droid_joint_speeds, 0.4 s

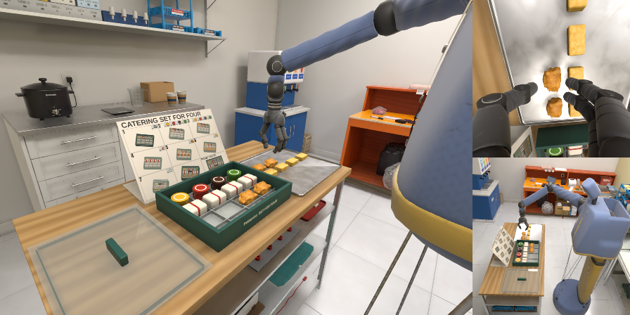R joints 91 54 -116 89 -66 2 -49, 766 -483 100, -3 0 -100, -99 10 3, 50, tips 0 -37 176, 15 36 178, -15 35 178. Torso joints 863. Base. Camera 132 407 471, 65 -66 -37, -71 -71 3

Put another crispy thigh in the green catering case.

[-0.05, -0.01, 0.00, -0.03, 0.04, -0.01, -0.01, 0.67, 0.000, 0.000, 0.000, 0.000, 0.000, 0.000, 0.000, 0.000, 0.000, 0.000, 0.000, 0.000, 0.000]
